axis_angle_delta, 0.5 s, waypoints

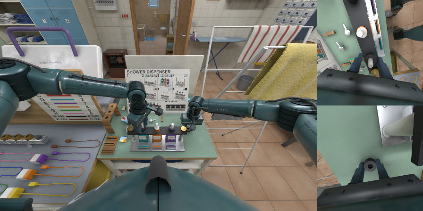R 481 -181 16, 0 0 -100, 1 100 0, 33. L 411 78 137, 0 1 -100, -88 47 0, 42. Base. Head 0 44. Camera 112 0 565, 72 0 -69, 0 -100 0

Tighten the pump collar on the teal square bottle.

right position: 0.0 0.0 -0.1; rotation: -0.17 -0.77 -0.61 0.2; gripper: 2.4
left position: -0.1 0.0 -0.1; rotation: 0.00 0.00 1.00 63.5
base: 0.0 0.0 0.0
